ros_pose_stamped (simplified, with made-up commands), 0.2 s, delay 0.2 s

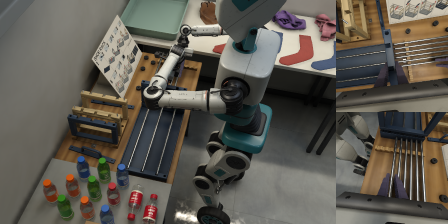R 422 -246 778, -8 51 -85, 99 15 0, 18. L 419 -3 883, 21 3 -98, 15 -99 0, 24. Base. Camera -28 1222 2174, 21 -63 -75, -93 -37 4
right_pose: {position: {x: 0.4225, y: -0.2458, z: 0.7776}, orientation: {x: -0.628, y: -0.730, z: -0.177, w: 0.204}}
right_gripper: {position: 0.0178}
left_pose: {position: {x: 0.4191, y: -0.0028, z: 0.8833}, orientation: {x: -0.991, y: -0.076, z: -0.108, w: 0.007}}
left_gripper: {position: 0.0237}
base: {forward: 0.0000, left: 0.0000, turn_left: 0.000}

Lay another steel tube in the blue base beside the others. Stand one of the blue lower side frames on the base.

right_pose: {position: {x: 0.4227, y: -0.2459, z: 0.7775}, orientation: {x: -0.628, y: -0.730, z: -0.177, w: 0.204}}
left_pose: {position: {x: 0.4196, y: -0.0025, z: 0.8640}, orientation: {x: -0.991, y: -0.076, z: -0.108, w: 0.009}}
left_gripper: {position: 0.0002}
